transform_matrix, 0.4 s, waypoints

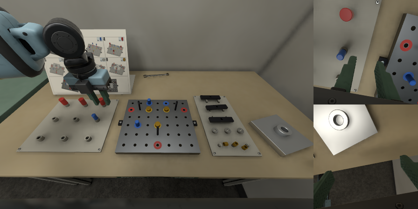R 322 -522 135, 0 1 -100, 0 -100 -1, 110. L 487 205 98, 0 -1 -100, 0 -100 1, 32. Base. Head 0 48. Camera 215 0 384, 67 0 -74, 0 -100 0
right matrix: 1.000 0.003 -0.005 0.322 0.003 -1.000 0.007 -0.522 -0.005 -0.007 -1.000 0.135; gripper: 0.110
left matrix: 1.000 -0.004 -0.004 0.487 -0.004 -1.000 -0.010 0.205 -0.004 0.010 -1.000 0.098; gripper: 0.032
base: 0.000 0.000 0.000
head: -0.002 0.838

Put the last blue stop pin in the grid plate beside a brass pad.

right matrix: 1.000 0.003 -0.005 0.321 0.003 -1.000 0.006 -0.522 -0.005 -0.006 -1.000 0.135
left matrix: 1.000 -0.006 -0.001 0.468 -0.006 -1.000 -0.003 0.255 -0.001 0.003 -1.000 0.074
head: -0.005 0.837
